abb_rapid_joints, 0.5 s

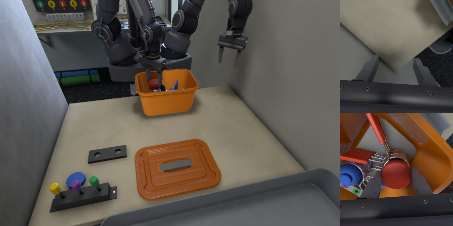R joints -57 39 -25 129 -2 27 90, 288 -35 123, 0 0 -100, -79 -61 0, 54. L joints 13 10 3 118 -26 51 -48, 360 303 206, 0 0 -100, -81 -59 0, 65. Torso joints 526. Base. Camera 1025 -210 557, -72 25 -64, 32 95 1
T_ROB_R: MoveAbsJ [-57.2,39.2,-24.7,128.6,-1.6,27.0,89.6], vmax, fine, tool0;
T_ROB_R: g_MoveTo 53.8;
T_ROB_L: MoveAbsJ [13.2,9.9,2.8,117.9,-25.9,51.5,-48.1], vmax, fine, tool0;
T_ROB_L: g_MoveTo 65.0;
Set_torso [525.6];
Set_base [0.0,0.0,0.0];

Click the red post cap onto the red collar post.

T_ROB_R: MoveAbsJ [-57.4,39.4,-24.6,128.5,-1.5,27.0,89.8], vmax, fine, tool0;
T_ROB_R: g_MoveTo 67.9;
T_ROB_L: MoveAbsJ [13.2,9.9,2.9,118.0,-25.9,51.5,-48.1], vmax, fine, tool0;
Set_base [0.1,0.0,0.0];
